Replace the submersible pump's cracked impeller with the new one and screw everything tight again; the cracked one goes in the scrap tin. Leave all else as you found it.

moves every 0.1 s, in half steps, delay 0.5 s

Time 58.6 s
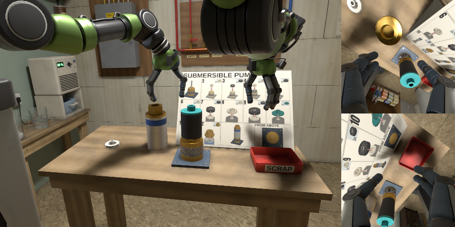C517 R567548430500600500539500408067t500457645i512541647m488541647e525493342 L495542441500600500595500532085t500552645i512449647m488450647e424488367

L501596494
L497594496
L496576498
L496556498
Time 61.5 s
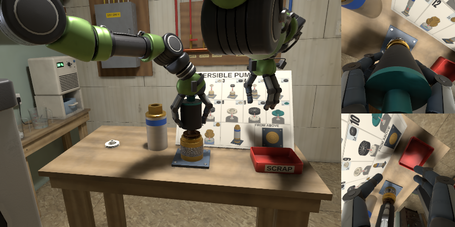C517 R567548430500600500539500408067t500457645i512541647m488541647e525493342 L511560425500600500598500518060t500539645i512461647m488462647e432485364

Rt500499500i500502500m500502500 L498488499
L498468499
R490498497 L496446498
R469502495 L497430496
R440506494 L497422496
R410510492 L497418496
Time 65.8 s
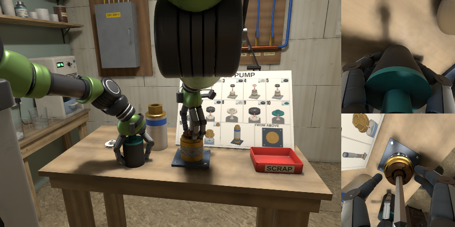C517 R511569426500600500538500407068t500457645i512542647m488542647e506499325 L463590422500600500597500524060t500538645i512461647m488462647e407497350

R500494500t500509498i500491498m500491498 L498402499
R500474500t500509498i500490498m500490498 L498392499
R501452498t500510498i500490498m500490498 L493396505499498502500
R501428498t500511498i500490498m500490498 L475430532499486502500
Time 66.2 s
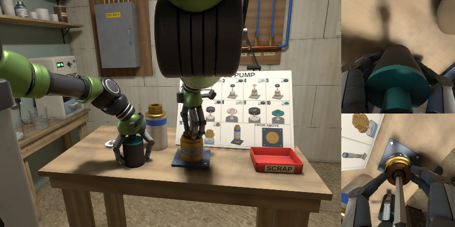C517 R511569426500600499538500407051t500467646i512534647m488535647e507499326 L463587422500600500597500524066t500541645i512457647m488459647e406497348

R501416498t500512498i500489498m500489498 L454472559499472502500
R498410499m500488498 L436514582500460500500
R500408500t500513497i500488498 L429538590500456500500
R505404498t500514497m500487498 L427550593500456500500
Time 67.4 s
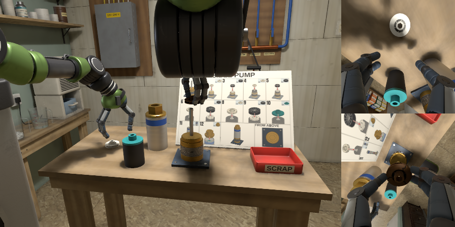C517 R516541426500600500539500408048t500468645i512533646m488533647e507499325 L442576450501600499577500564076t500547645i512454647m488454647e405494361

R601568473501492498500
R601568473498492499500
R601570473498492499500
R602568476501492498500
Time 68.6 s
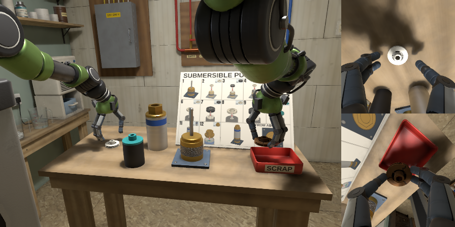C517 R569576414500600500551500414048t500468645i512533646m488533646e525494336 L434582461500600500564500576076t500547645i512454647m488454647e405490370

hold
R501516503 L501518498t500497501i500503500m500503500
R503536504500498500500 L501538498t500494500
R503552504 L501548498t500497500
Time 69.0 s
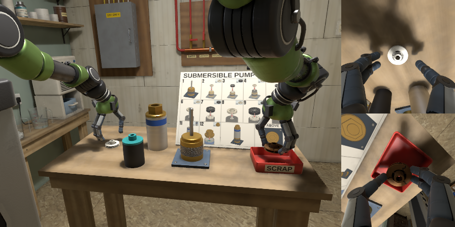C517 R573578413500600500551500414048t500468645i512533646m488533646e527494337 L434582460500600500564500576076t500547645i512454647m488454647e405491370

R501556503 L500540500t500494500i500504500m500504500
R500548500 L498526499t500501500i500501500m500501500
R498534499
R497516496 Li500499500m500499500
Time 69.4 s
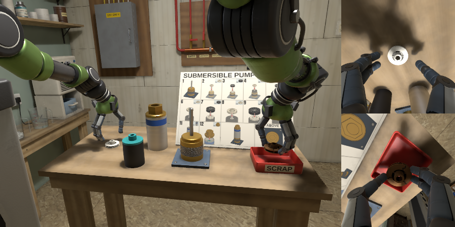C517 R573579413500600500551500414048t500468645i512533646m488533646e527494337 L434583460500600500564500576075t500547645i512454647m488454647e405490371

Li500499500
hold
Lm500499500
hold
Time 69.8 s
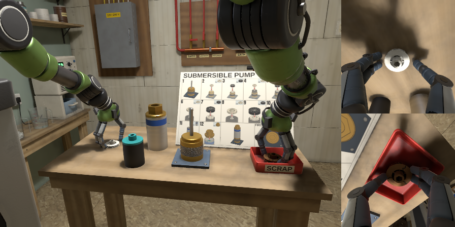C517 R574589414500600500552500415048t500468645i512533646m488533646e532491342 L435591461500600500564500576066t500541645i512458647m488458647e407487377

R500498500500500500500 Li500499500
hold
Lm500499500
hold
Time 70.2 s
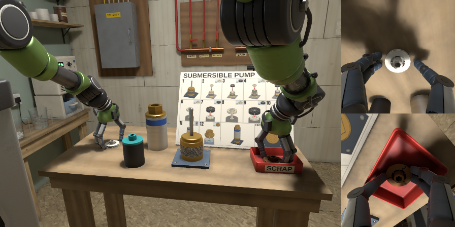C517 R574590414501600500552500415048t500468645i512533646m488533646e533490343 L434591460500600500564500577069t500544645i512458646m488458647e407486377

hold
hold
hold
Li500499501
hold
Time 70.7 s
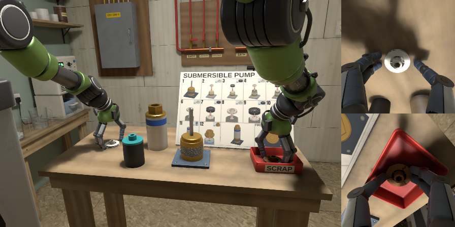C517 R574590414500600500552500415048t500468645i512533646m488533646e533490343 L435591461500600500564500577070t500544645i512457646m488457646e407486377

Rt500513497i500490498m500490498 Lt500495500i500504500m500504500
R497502496t500504500i500497500m500496500 L499500497t500488500i500512500m500512500
R496506495500498500500t500499500i500501500m500501500 L501502498t500488500m500512500
R496504495500500500500t500498500i500502500m500502500 Lt500488500i500512500m500512500
R496500495t500497500i500503500m500503500 L501502498t500494500i500512500
R496486498t500497500i500504500m500504500 Lt500499500i500500499m500501500
R496464498t500497500m500504500 Lt500493498i500503499m500507499
R496436495t500497500m500502500 Lt500486496i500508498m500512497
R491416486 L500498496t500482495i500513498m500516497
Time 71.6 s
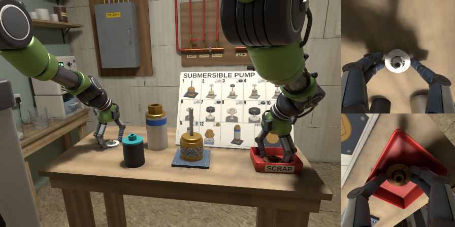C517 R574590414501600500552500415050t500466645i512534646m488534646e533490344 L435591461500600500564500577052t500534645i512464647m488465647e407486378

R479410467 L500476496t500484496m500517497
R468416448 L499448497t500484496i500514498m500517497
R457426431 L498416499
R455434425 L497398496
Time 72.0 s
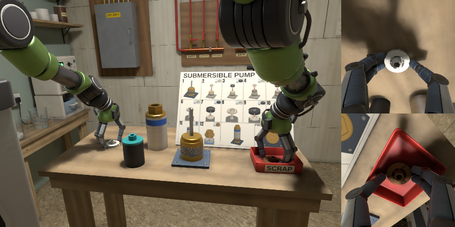C517 R574588414500600500552500415056t500464645i512537646m488537646e531491342 L435591461500600500564500576050t500533645i512465646m488465647e407486378

R459446432t500499500 L497390496
R469460446 L499388497
R481476468 L498388499
L501388498500502500500
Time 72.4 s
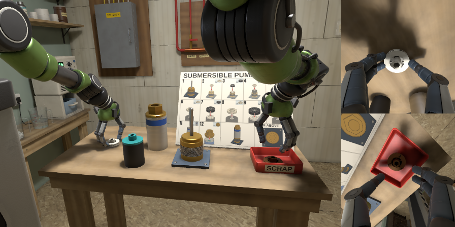C517 R571573409501600500552500415059t500462645i512537646m488538646e523496332 L435588461500600500565500576048t500531645i512466646m488466646e406488374

L512384495499504502500
L527382487499508502500
L552394473500516500500
L576414461500524500500
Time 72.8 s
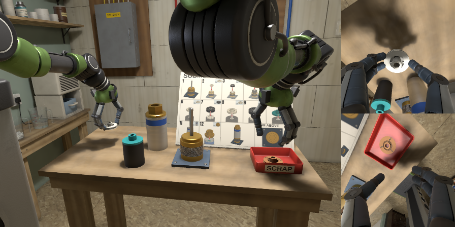C517 R564563398501600501552500415059t500461645i512538646m488538646e513499321 L435569460500600501564499576048t500531645i512467646m488466646e404493365

L597444451498530499500
L611470447498532499500
L618488446498534499500
L619496444500534500500
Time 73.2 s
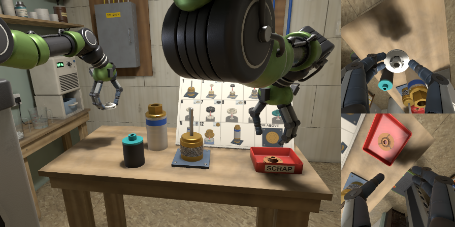C517 R563562396501600500552500415059t500461645i512538646m488538646e512499320 L437549460500600501566500575048t500531645i512467646m488466646e404494362

L620498442500536500500
L620498442498536499500
L620498442498536499500
L617498443499534497500
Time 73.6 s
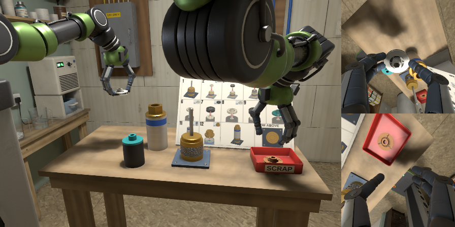C517 R563562396501600500552500415059t500461645i512538646m488538646e512499320 L452537452500600501577500563048t500531645i512467646m488466646e408494361

L617498443501534498500
L617500443501534498500
L617504443500536500500
L609512446498534499500
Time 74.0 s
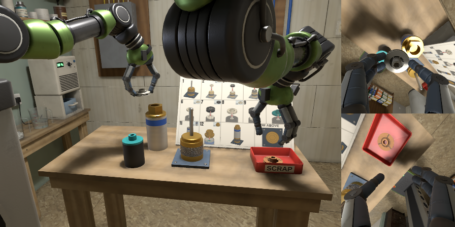C517 R563562396500600500552500415059t500461645i512538646m488538646e512499320 L474537443499600500589500545048t500531645i512467646m488466646e414493361

L582530459499524497500
L547544475499514497500
L517538489
hold
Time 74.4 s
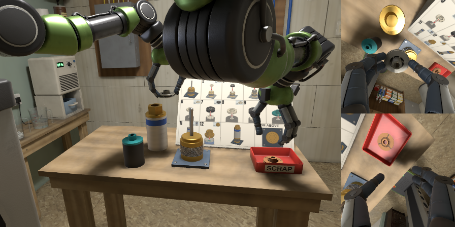C517 R563562396500600500552500415059t500461645i512538646m488538646e512499320 L495537433500600501597500525048t500531645i512467646m488466646e423490363

hold
hold
hold
hold
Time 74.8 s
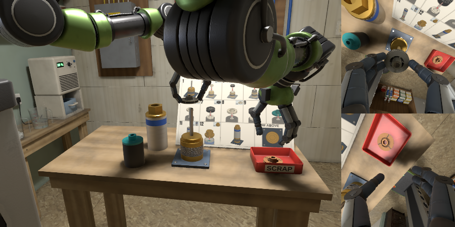C517 R564562396500600500552500415059t500461645i512538646m488538646e512499320 L511542426499600500600501509048t500531645i512467646m488466646e431486364

hold
L496498498
L495498497
hold
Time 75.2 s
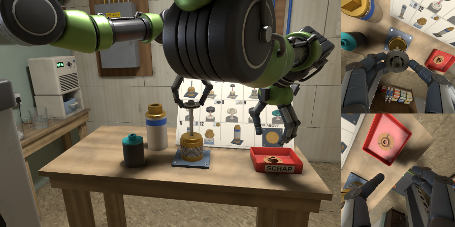C517 R563562396500600500552500415059t500461645i512538646m488538646e512499319 L512544426500600500600500509048t500531645i512467646m488466646e431486364

hold
hold
hold
L500502500
L501506503
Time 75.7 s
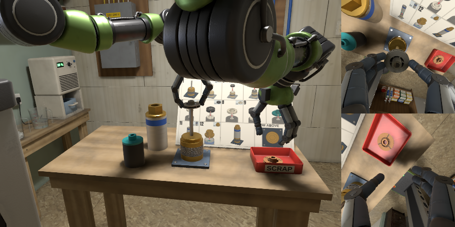C517 R564562396500600500552500415059t500461645i512538646m488538646e512499319 L512544426500600500600500509048t500531645i512467646m488466646e431486364

L501510503
L499510502
L497512501
L498512499
L496510498
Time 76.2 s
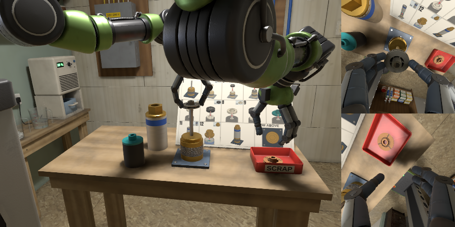C517 R563562396500600500552500415059t500461645i512538646m488538646e512499319 L512545426500600500600500509048t500531645i512467646m488466646e432486365

hold
hold
hold
hold
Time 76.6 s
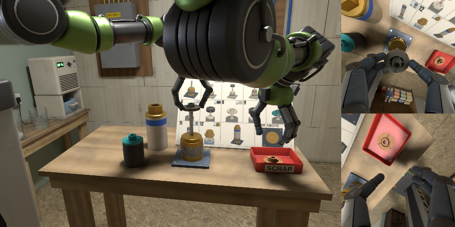C517 R563562396500600500552500415059t500461645i512538646m488538646e512499319 L512547426500600500600500509048t500531645i512467646m488466646e432485365

L499516497
L499532497
L498546499
L498550499
L498552499
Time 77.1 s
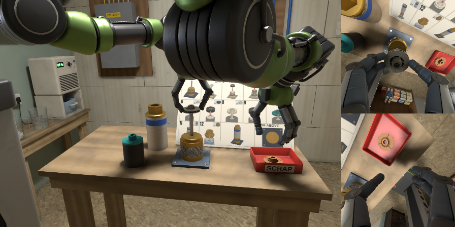C517 R564562396500600500552500415059t500461645i512538646m488538646e512499319 L512548426500600500600500509048t500531645i512467646m488466646e432485365

L496550498
L496550498
L496548498
L499542497
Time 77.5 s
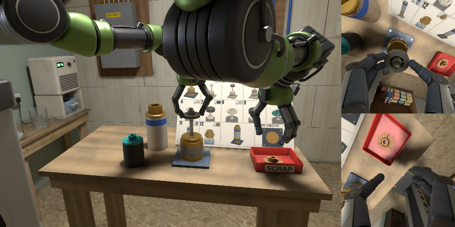C517 R563562396500600500552500415059t500461645i512538646m488538646e512499319 L512555426500600500600500509048t500531645i512466646m488466646e433485366

L499532497
hold
L496506498
hold
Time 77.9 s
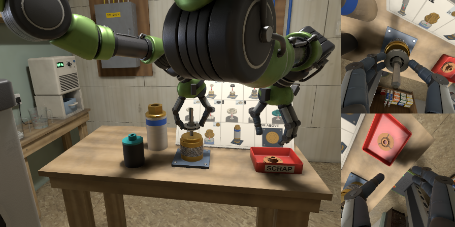C517 R564562396500600500552500415059t500461645i512538646m488538646e512499320 L512565426500600500600500509048t500531645i512467646m488466646e435483368

hold
hold
Lt500492499i500507499m500508499
L498498499500498500500t500501500i500501500m500501500
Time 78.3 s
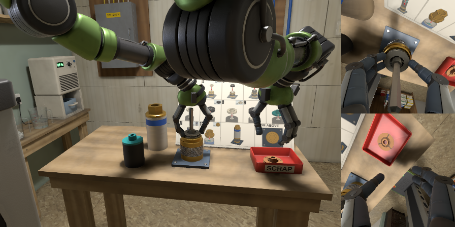C517 R563562396500600500552500415059t500461645i512538646m488538646e512499319 L512569426500600500600500509048t500531645i512466646m488466646e436481369

Lt500501500i500498500m500498500
L499492497500500500500t500502500i500497500m500497500
L499472497t500503500i500496500m500496500
L496446498t500510500i500492500m500492500
L492414498t500515500i500488500m500488500
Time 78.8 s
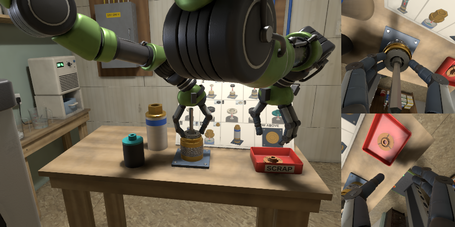C517 R564562396500600500552500415059t500461645i512538646m488538646e512499319 L512569426500600500600500509049t500532645i512466647m488465646e436482369

L481394497m500491500
L458388494500496500500t500508500
L429398493500494500500
L401424492500490500500
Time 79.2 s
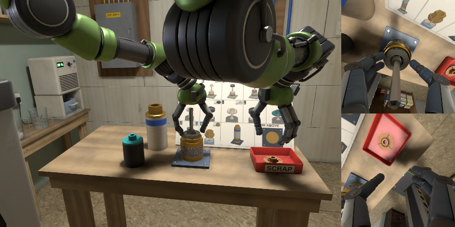C517 R564562396500600500552500415059t500461645i512538646m488538646e512499319 L512565426500600500600500509058t500536645i512462647m488461647e435483368

L382452489500490500500
L369478489499488502500
L365496487499488502500
L367516488499488502500
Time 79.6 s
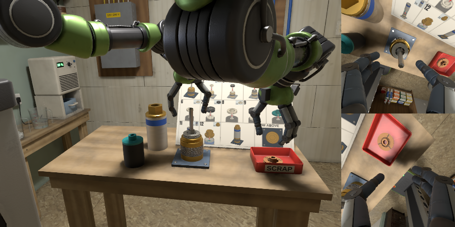C517 R564562396500600500552500415059t500461645i512538646m488538646e512499319 L506547426500600500599500511079t500549645i512452647m488452647e427488362

L375538490499488502500
L395568491499490502500
L420590493499492502500
L452594493
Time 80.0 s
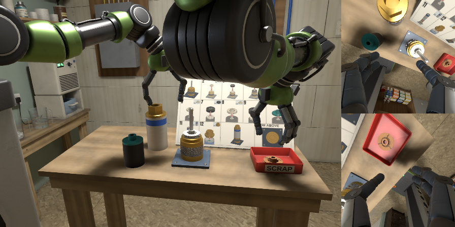C517 R563562396500600500552500415059t500461645i512538646m488538646e512499320 L485541424501600501598499517080t500549645i512452647m488452647e414495353

L475582496
L490552497
L496524498
hold
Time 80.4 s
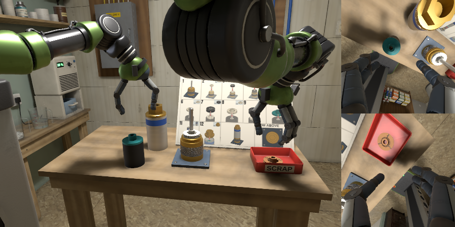C517 R563562396500600500552500415059t500461645i512538646m488538646e512499320 L467549423500600500597500523080t500549645i512452647m488452647e406498346

hold
hold
L501524498
L501552498
